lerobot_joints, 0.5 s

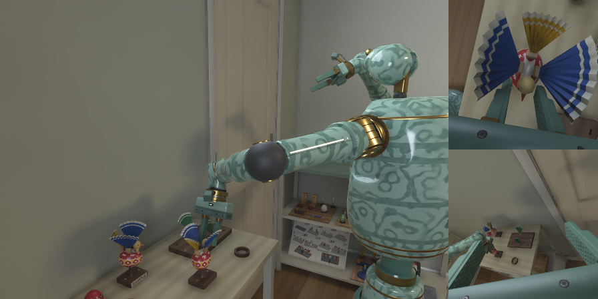R joints 97 46 -41 121 -113 85 23, 421 -89 570, 52 75 -41, 67 -66 -34, 110. L joints 63 87 -79 108 98 -105 -10, 323 553 118, -14 36 -92, 93 37 0, 31. Torso joints 389. Base. Camera -371 1037 585, 76 -61 -22, -62 -78 -1
{"right_j1.pos": 96.6, "right_j2.pos": 46.3, "right_j3.pos": -41.3, "right_j4.pos": 121.1, "right_j5.pos": -112.9, "right_j6.pos": 84.6, "right_j7.pos": 23.4, "right_grip.pos": 100, "left_j1.pos": 62.8, "left_j2.pos": 87.0, "left_j3.pos": -79.1, "left_j4.pos": 107.8, "left_j5.pos": 98.5, "left_j6.pos": -105.1, "left_j7.pos": -9.8, "left_grip.pos": 28, "t1.pos": 389.1, "forward.pos": 0.0, "left.pos": 0.0, "turn_left.pos": 0.0}

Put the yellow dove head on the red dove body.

{"right_j1.pos": 96.6, "right_j2.pos": 46.3, "right_j3.pos": -41.3, "right_j4.pos": 121.2, "right_j5.pos": -112.9, "right_j6.pos": 84.6, "right_j7.pos": 23.4, "right_grip.pos": 100, "left_j1.pos": 64.1, "left_j2.pos": 84.6, "left_j3.pos": -77.9, "left_j4.pos": 111.3, "left_j5.pos": 102.2, "left_j6.pos": -111.6, "left_j7.pos": -2.3, "left_grip.pos": 25, "t1.pos": 389.3, "forward.pos": -0.1, "left.pos": 0.1, "turn_left.pos": 0.0}
